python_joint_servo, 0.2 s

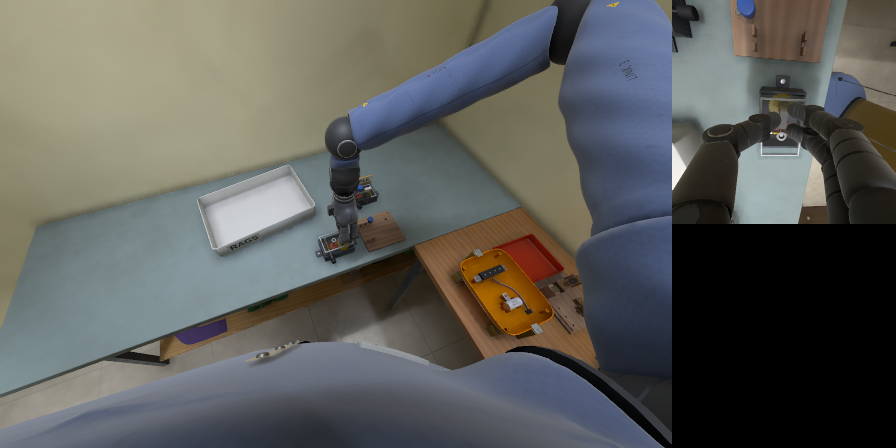R joints 98 17 -120 119 -62 -3 -16, 553 -5 908, -7 -2 -100, -91 -41 7, 6, tips 0 -15 176, 15 13 178, -15 14 178. Torso joints 812. Base. Head 3 57. Camera 128 -1 1615, 55 3 -84, 5 -100 0
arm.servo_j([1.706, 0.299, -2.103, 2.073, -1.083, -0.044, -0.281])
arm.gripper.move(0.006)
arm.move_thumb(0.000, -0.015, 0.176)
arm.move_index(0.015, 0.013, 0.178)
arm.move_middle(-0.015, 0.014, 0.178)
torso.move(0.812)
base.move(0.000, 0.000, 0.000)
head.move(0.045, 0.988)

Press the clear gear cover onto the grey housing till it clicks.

arm.servo_j([1.701, 0.298, -2.105, 2.070, -1.082, -0.048, -0.283])
arm.gripper.move(0.000)
arm.move_thumb(0.000, 0.000, 0.170)
arm.move_index(0.015, 0.002, 0.174)
arm.move_middle(-0.015, 0.002, 0.173)
head.move(0.048, 0.986)
